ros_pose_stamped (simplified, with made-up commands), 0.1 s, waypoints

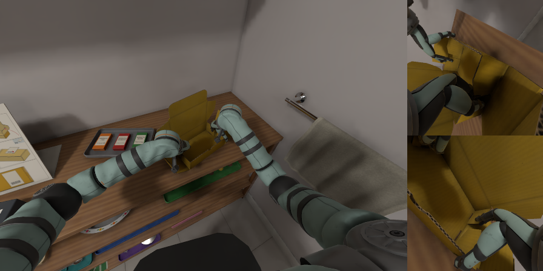R 554 -210 910, 2 -33 -94, 91 39 -12, 81, tips 13 -6 102, 19 90 104, 3 90 105. L 508 -8 889, 32 34 -89, -48 86 16, 0, tips 13 -31 104, 18 -41 105, 5 -41 103. Base. Head -13 43. Camera 113 -20 1419, 66 -17 -74, -23 -97 2
right_pose: {position: {x: 0.5538, y: -0.2098, z: 0.9103}, orientation: {x: 0.534, y: 0.829, z: -0.136, w: 0.100}}
right_gripper: {position: 0.0806}
right_thumb: {thumb_x: 0.0134, thumb_y: -0.0061, thumb_z: 0.1023}
right_index: {index_x: 0.0187, index_y: 0.0896, index_z: 0.1040}
right_middle: {middle_x: 0.0026, middle_y: 0.0904, middle_z: 0.1053}
left_pose: {position: {x: 0.5076, y: -0.0082, z: 0.8892}, orientation: {x: -0.227, y: 0.944, z: 0.131, w: 0.199}}
left_gripper: {position: 0.0000}
left_thumb: {thumb_x: 0.0132, thumb_y: -0.0312, thumb_z: 0.1038}
left_index: {index_x: 0.0176, index_y: -0.0406, index_z: 0.1048}
left_middle: {middle_x: 0.0052, middle_y: -0.0407, middle_z: 0.1034}
base: {forward: 0.0000, left: 0.0000, turn_left: 0.000}
head: {pan: -0.229, tilt: 0.752}

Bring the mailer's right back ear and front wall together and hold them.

right_pose: {position: {x: 0.5482, y: -0.2083, z: 0.9083}, orientation: {x: 0.533, y: 0.829, z: -0.137, w: 0.101}}
right_thumb: {thumb_x: 0.0137, thumb_y: -0.0056, thumb_z: 0.1024}
right_index: {index_x: 0.0037, index_y: 0.0936, index_z: 0.0990}
right_middle: {middle_x: 0.0146, middle_y: 0.0864, middle_z: 0.1043}
left_pose: {position: {x: 0.5085, y: -0.0043, z: 0.8892}, orientation: {x: -0.215, y: 0.947, z: 0.129, w: 0.200}}
left_thumb: {thumb_x: 0.0165, thumb_y: -0.0662, thumb_z: 0.0828}
left_index: {index_x: 0.0147, index_y: -0.0172, index_z: 0.0908}
left_middle: {middle_x: 0.0039, middle_y: -0.0314, middle_z: 0.0975}
base: {forward: 0.0000, left: -0.0004, turn_left: 0.000}
head: {pan: -0.224, tilt: 0.753}
